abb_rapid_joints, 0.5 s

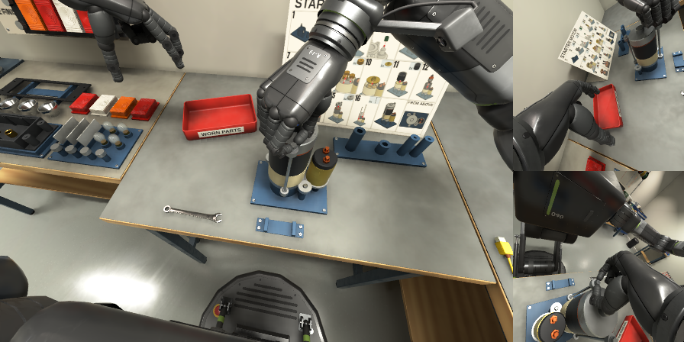R joints 98 21 -65 96 132 -93 -56, 342 8 1020, -10 7 -99, -78 61 12, 3, tips 18 31 106, 19 55 108, 6 43 74, -10 40 66, -22 39 60. L joints 106 66 -63 101 111 -86 -14, 458 278 1064, 0 -1 -100, -57 82 -1, 94, tips 15 8 124, 24 -101 125, 6 -102 125, -10 -41 66, -21 -39 59. Torso joints 196. Base. Camera 140 17 1266, 53 11 -84, 17 -98 -2
T_ROB_R: MoveAbsJ [97.7,20.6,-64.9,96.3,131.9,-92.7,-56.3], vmax, fine, tool0;
T_ROB_R: g_MoveTo 3.5;
T_ROB_R: Set_thumb [17.7,30.7,106.2];
T_ROB_R: Set_index [18.7,55.2,108.2];
T_ROB_R: Set_middle [5.8,43.1,74.0];
T_ROB_R: Set_ring [-10.2,40.0,65.6];
T_ROB_R: Set_little [-21.7,39.3,59.8];
T_ROB_L: MoveAbsJ [105.5,66.2,-63.1,101.3,110.6,-85.8,-13.9], vmax, fine, tool0;
T_ROB_L: g_MoveTo 94.3;
T_ROB_L: Set_thumb [14.9,7.8,124.2];
T_ROB_L: Set_index [24.0,-101.4,125.4];
T_ROB_L: Set_middle [6.1,-101.6,125.1];
T_ROB_L: Set_ring [-9.6,-40.7,66.1];
T_ROB_L: Set_little [-20.9,-39.5,59.4];
Set_torso [196.1];
Set_base [0.0,0.0,0.0];

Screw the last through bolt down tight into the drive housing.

T_ROB_R: MoveAbsJ [108.8,38.7,-73.9,123.2,105.1,-60.4,6.1], vmax, fine, tool0;
T_ROB_R: g_MoveTo 0.0;
T_ROB_R: Set_thumb [18.3,39.0,102.9];
T_ROB_R: Set_index [20.8,46.2,103.1];
T_ROB_R: Set_middle [6.4,43.2,68.4];
T_ROB_R: Set_ring [-10.2,40.0,61.3];
T_ROB_R: Set_little [-20.2,39.8,55.2];
T_ROB_L: MoveAbsJ [105.5,66.4,-63.1,101.2,110.7,-85.8,-14.1], vmax, fine, tool0;
T_ROB_L: Set_thumb [14.9,7.7,124.3];
T_ROB_L: Set_index [23.9,-100.9,125.3];
T_ROB_L: Set_middle [6.1,-101.8,125.1];
T_ROB_L: Set_ring [-9.6,-40.8,66.2];
T_ROB_L: Set_little [-20.7,-39.5,59.4];
Set_base [0.1,0.0,0.0];
